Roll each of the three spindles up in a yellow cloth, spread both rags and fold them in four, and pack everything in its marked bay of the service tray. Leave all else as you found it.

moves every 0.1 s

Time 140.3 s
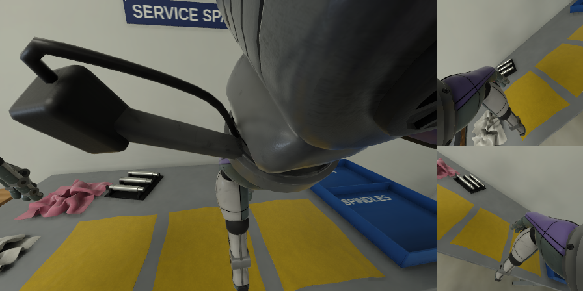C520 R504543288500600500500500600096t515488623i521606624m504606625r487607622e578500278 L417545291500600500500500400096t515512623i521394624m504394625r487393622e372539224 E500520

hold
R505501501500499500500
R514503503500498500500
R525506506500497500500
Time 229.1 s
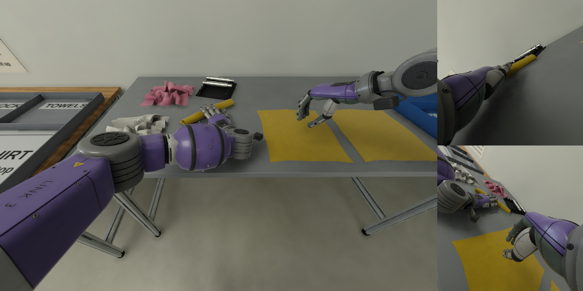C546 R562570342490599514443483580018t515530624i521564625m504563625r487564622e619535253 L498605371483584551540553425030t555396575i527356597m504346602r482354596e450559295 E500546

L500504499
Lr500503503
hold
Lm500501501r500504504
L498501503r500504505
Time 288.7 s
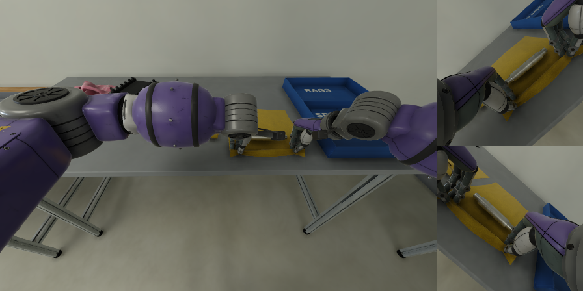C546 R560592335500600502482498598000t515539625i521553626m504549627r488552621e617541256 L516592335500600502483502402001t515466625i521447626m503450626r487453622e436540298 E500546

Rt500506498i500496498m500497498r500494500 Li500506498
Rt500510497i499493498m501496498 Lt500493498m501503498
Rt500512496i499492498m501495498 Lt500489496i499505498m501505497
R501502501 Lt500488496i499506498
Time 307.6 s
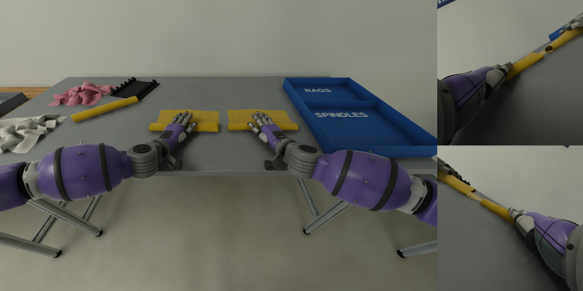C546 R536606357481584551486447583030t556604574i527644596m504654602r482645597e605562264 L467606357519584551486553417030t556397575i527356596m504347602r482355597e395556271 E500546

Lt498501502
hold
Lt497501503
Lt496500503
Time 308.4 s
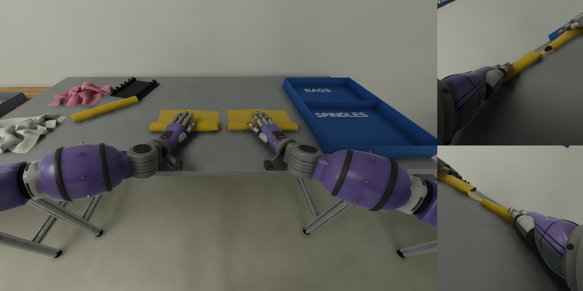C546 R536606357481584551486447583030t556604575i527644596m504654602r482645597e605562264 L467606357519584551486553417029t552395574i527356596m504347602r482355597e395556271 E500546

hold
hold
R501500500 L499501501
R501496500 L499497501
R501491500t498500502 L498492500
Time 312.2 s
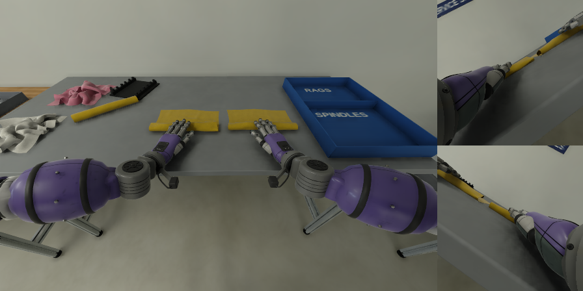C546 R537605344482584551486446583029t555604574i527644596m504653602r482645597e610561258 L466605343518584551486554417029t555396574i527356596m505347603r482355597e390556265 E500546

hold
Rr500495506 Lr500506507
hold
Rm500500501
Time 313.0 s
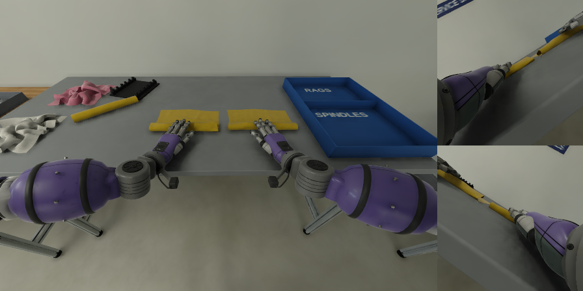C546 R537605344482584551486446583029t555604574i527644596m504653603r482645597e610561258 L466605343518584552486554417029t555396574i527356596m505347602r482355597e390556265 E500546

R500503505m500500499 L500503505m499500500
R500503509m500500498 L501503510
R500503513m500500498 L501503513m500499500r500506506
R501503515m500500498 L500503515
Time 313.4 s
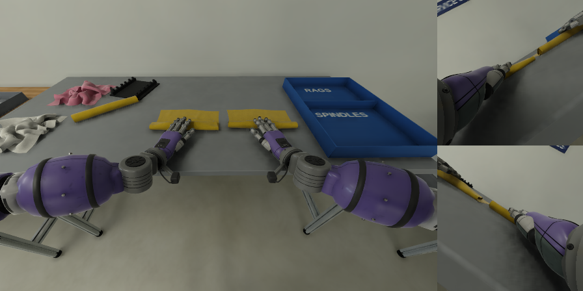C546 R536605348482584552486446583029t555604574i527644596m505652604r482645598e609561259 L466605347518584551486554417029t555396574i527356596m504346602r483355598e391556266 E500546

R500503515m500500498 L500503515r500506506
R500503515m500500497 L500502515
R500504515 L500502515
R500503516m500502495r500497503 L500502515r500504504e507497509
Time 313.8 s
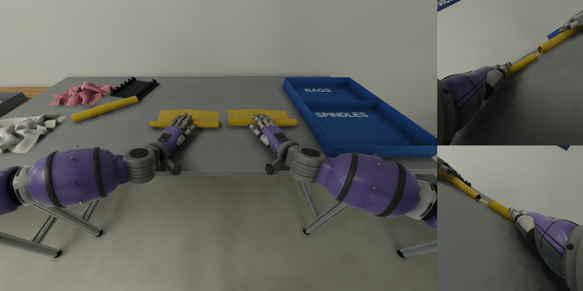C546 R537605353482584551486446583028t555604574i527644596m505652603r482644599e606562262 L466605352518584551486553417029t555396574i527356596m504346602r482357599e393556269 E500546

R500502515m500501499r500497503 L500502515
R500502515m500501501 L500502515r500503502
R500503515r500498502 L500502515r500502501
R500502515 L501502515r500501501
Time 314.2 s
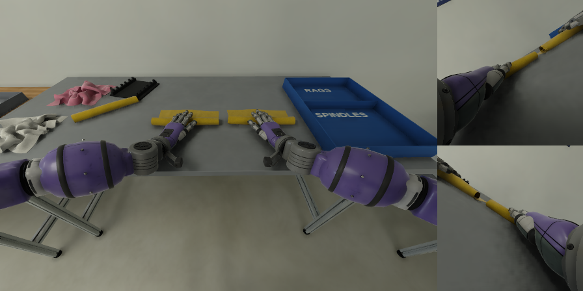C546 R537606360482584551486447583029t555604574i527644596m505654601r482643599e604562266 L466606359518585550486553416029t555396574i527356596m504346602r482359600e396555272 E500546

R500501515r500499502 L500501515r501499500
R500501513e494497509 L501501513
R500501510r500499501 L500501510r500499500
R500502506 L500501506r500499500
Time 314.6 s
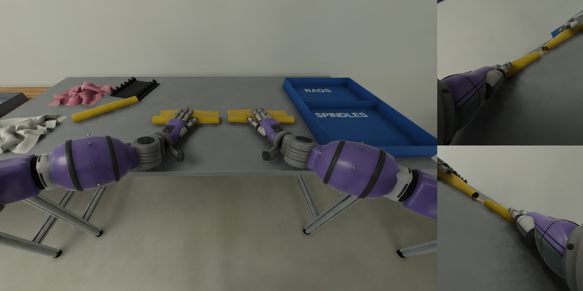C546 R537606365482584551486447583029t555604574i527644596m505654602r482644599e601562269 L466606364518584550486553416029t555396574i527356596m504346602r483356599e398556274 E500546

hold
Lr500501501
Rr500500499 Lr500501500
hold
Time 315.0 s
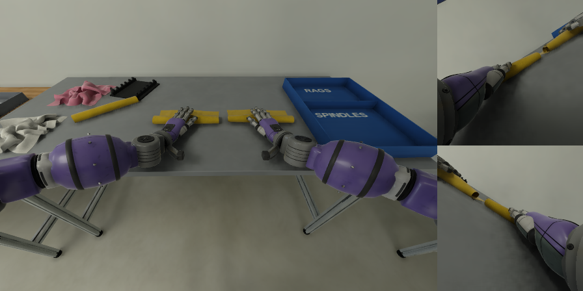C546 R537607365482585550486447584029t555604574i527644596m505654602r482643599e601562269 L466606365518584551486553417029t555396574i527356596m504346602r483354597e398556275 E500546

Rr500501499 Lr500500499
hold
Rr500501499 Lr500500498
Lr500500498
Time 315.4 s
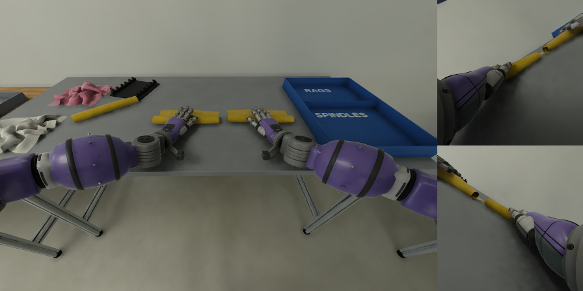C546 R537607365482585550486447584029t555604574i527644596m505654602r482644597e601562269 L466606365518584551486553417029t555396574i527356596m504346602r483354597e398555275 E500546

Lr499500498
R500497501 L500501499r499499496
R500494501 L500498499r499498495
R500491500 L500492500r500498495
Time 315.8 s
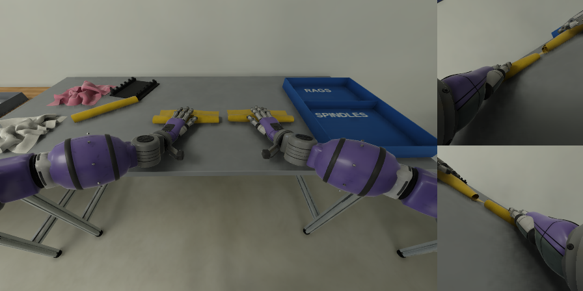C546 R537605365482585550486447584029t555604574i527644596m505654602r482645597e601561269 L466605364518585550486553416029t555396574i527356596m504346602r482353594e398555274 E500546

R500488499 L500487500r500501501
R500488497 L500488497r501502504
R499492494 L500491494e496491500
R499495491500501500500 L500495490r500502503e495495497
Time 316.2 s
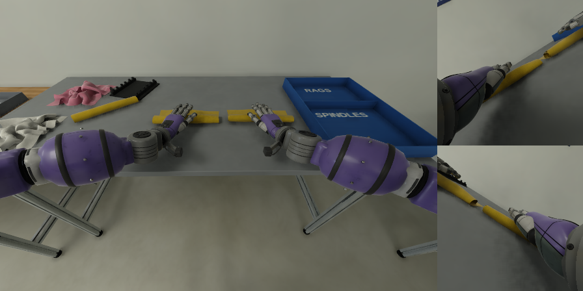C546 R536601364482585550486447584029t555604574i527644596m505654602r482645597e603559269 L466601363518585550486553416029t555396574i527356596m504346602r482354596e397552274 E500546

R500498488 L500498487r500501502e494500494
R500499487 L500499485500499500500e494500494
R500501487500501500500 L500500486
R499502488 L501502488
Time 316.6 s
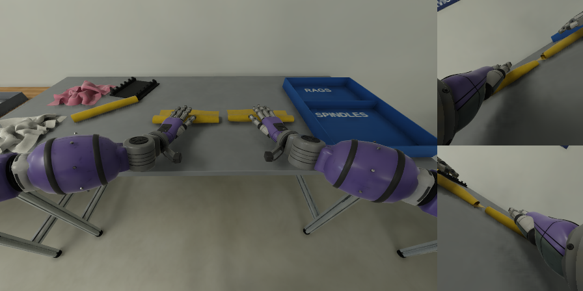C546 R536600359483584551487447584029t555604574i527644596m505654602r482645597e605559266 L466600357517584551487553416029t555396574i527356596m504346602r482355598e394552272 E500546

R499505490 L500505489
R499509493 L499509492
R500512495 L500512495
R500511497 L501511498
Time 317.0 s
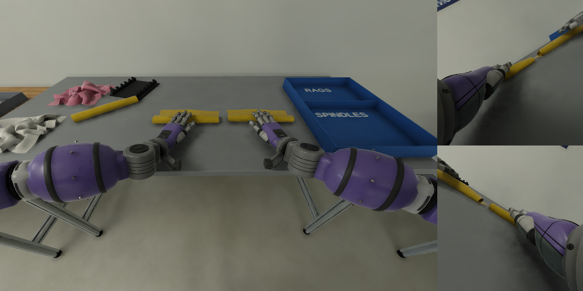C546 R536604355483585551487447584029t555604574i527644596m505654602r482645597e605561264 L466604354518585550487553416029t555396574i527356596m504346602r482355598e393554270 E500546

R500508499 L501509499
R500505500e499500501 L500505499
Re500498502
Rr500499503
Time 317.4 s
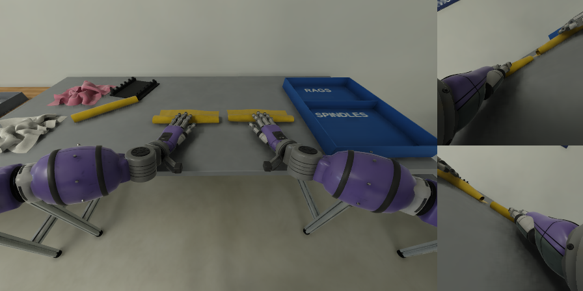C546 R536605355483584551487447584030t555604574i527644596m505654601r482646595e605561264 L467605353518584551487553416030t555396574i527356596m504345601r482353595e394555270 E500546

Rm500499501 Lr500503503
Rr500497504 Lm500502501
Lr501504504
Lm500502501
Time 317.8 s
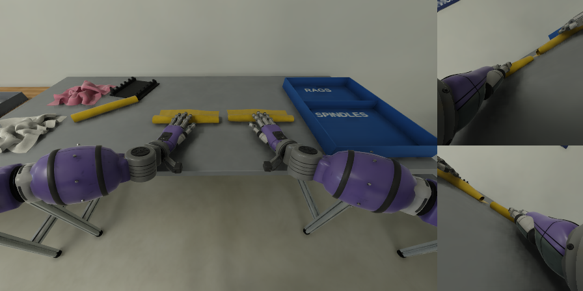C546 R536605355483584551487447584029t555604574i527644596m505654601r482646596e605561264 L467605353517584551487553417029t555396574i527356596m504346601r482354595e394555270 E500546

Rr500497504 Lm500502502r501504505
R500501503r500496504 L500502503r500504505
R500501507m499499501 L500503507r500505505
R500502512 L500503511
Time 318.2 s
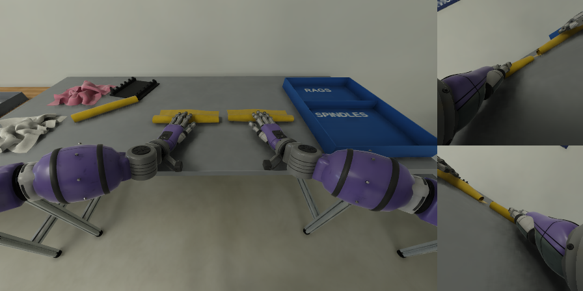C546 R536605357483584552487446583029t555604574i527644596m504653602r482646596e605562265 L466605355517584551487554417029t555396574i527356596m504347602r482354596e394555271 E500546

R500502515r500496504 L500503514m500501502r500505505
R500502516m501500500 L500502516
R500502516m501500500r500496505 L500502516m500500501e507496509
R501502516 L500502516m500499499r500504505
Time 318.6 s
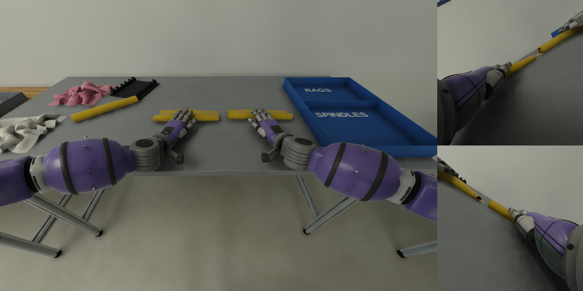C546 R536606363483584551487447584029t555604574i527644596m505653602r482645597e602562268 L466605362517584551487553417029t555396574i527356596m504347603r482356598e397555273 E500546

R501502516 L500502516
R500502516 L500502516
R500502516r500497503 L500501516r501502503
R500502516 L500502516
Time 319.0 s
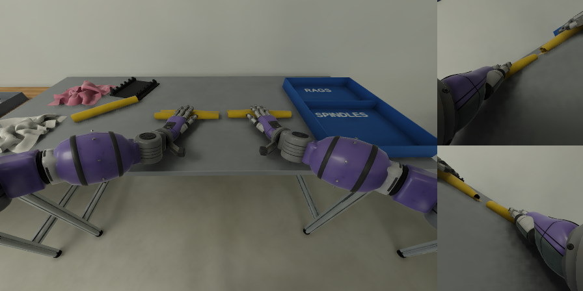C546 R536606370483584551487447584029t555604574i527644596m505653602r483644599e599562271 L466606368517584551487553416029t555396574i527356596m504347602r483356599e400555276 E500546

R501502516 L500502516r500502502
R500502516 L501502516r500502502
R501502516r500499501e492496510 L501503516
R500501513 L501502513
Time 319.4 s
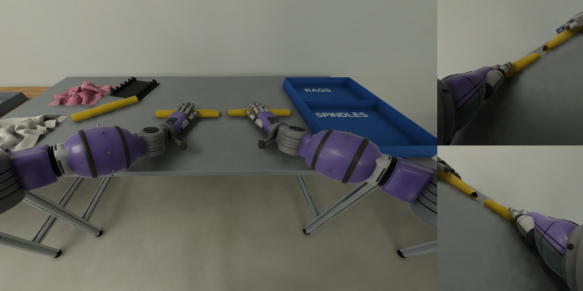C546 R537606376483584551487447584029t555604574i527644596m505653602r483643599e595561275 L466606375517584551487553416029t555396574i527356596m504347602r482356598e403555279 E500546

R500501509r499500500 L500502509
R500501505 L500502505r500501501
Rr499501500
hold
